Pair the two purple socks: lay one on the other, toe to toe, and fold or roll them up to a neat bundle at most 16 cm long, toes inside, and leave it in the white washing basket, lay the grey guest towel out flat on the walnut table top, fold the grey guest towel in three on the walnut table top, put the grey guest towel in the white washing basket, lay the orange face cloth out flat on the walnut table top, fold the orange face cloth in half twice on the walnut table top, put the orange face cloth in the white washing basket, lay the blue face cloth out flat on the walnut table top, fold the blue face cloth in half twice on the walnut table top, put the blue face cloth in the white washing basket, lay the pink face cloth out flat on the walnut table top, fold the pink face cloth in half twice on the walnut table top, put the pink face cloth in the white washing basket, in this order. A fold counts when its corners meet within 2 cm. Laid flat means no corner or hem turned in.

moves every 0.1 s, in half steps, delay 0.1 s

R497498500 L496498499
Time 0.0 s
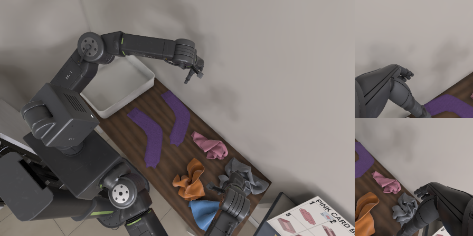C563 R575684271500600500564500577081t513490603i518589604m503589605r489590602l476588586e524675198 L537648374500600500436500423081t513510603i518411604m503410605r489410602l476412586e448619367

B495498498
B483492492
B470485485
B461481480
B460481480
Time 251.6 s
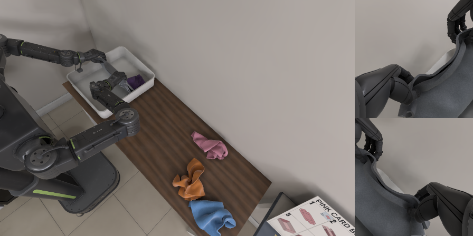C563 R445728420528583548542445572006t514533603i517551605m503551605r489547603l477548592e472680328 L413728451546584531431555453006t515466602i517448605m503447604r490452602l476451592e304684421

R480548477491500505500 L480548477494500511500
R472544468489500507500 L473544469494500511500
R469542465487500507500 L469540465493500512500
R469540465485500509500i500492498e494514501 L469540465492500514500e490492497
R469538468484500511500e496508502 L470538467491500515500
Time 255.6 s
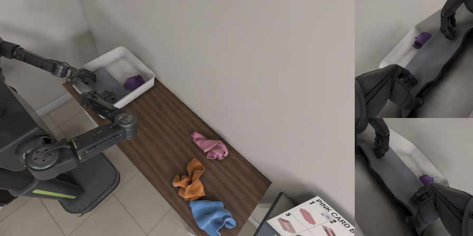C563 R425751397506599510549488586040t512513604i518566605m503566605r490566602l476568592e469689328 L392751429510599507418512444038t512486604i518435606m503435605r489435602l477433592e298681419

Rt500498500i500502500m500502500r500502500l500502500 Lt500502500i500499500m500499500r500498500l500499500
R498498493t500493500i500506500m500506500r500507500l501506499 L496496495t500506500i500494500m500494500r500494500l500494500
Rt500498500i500502500m500502500r500502500l501502500 L496498495499500502500t500502500i500498500m500498500r500498500l500498500
R496496495t500495500i500505500m500505500r500505500l500505499 L496498495t500507500i500493500m500493500r500494500l501496500
R496494495 L498496496r500495500l501497500
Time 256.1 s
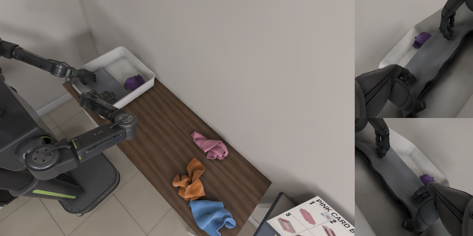C563 R424751397505599509549489586054t512506604i518573605m503573605r490573602l477575591e469689328 L391751429509599506418510444053t512493605i518428606m503428605r489428602l477426592e298681419

R496488495e499484507 L498488496
R498478496e503470510 L498476496l500498499
R498460496e505452514 L496460495
R498446496e505436516 L498446496
R500434497e505420516 L499434494l499497499
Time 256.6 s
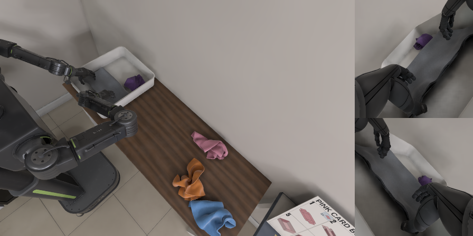C563 R424743396505599510549489586057t512505604i518574605m503574605r490575602l477576591e470682330 L390743428509599506418510444058t512496605i518426606m503425605r489425602l478427592e296678418

R500430497e501416516 L500430497
R504428498501500498500e501408511 L503428500502500497500
R509426502505500496500e493400509 L506426505505500494500
R515422504509500495500e489390504 L511422509507502491500
R521418506512500491500e492400494 L515418514509502489500
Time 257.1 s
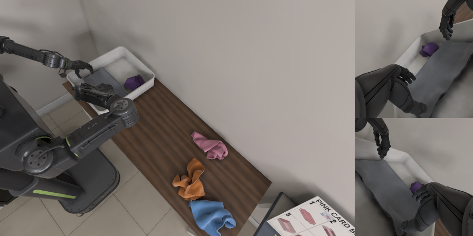C563 R425729397507599513549485586057t512505604i518574605m503574605r490575602l477576591e469660332 L391729429512599508418514445058t512496605i518426606m503425605r489425602l477426592e293673417

R525416507515500491500e490402487 L518416516511500486500
R528420509515500491500e495418481 L519418515509500485500
R524432508513500493500e496440482 L517434514508500486500
R518450506511500493500 L513452510506500489500
R509474502 L506474505505500494500
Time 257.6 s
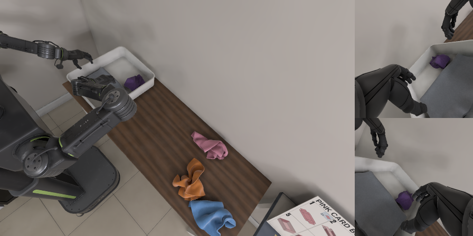C563 R431712399514596523548473584057t512505604i518574605m503574605r490575602l477576591e468644328 L395712433522596515420526446058t512496605i518426606m503425605r489425602l477426592e292670416

hold
hold
R500498497
L500498497
hold
hold
R501498496
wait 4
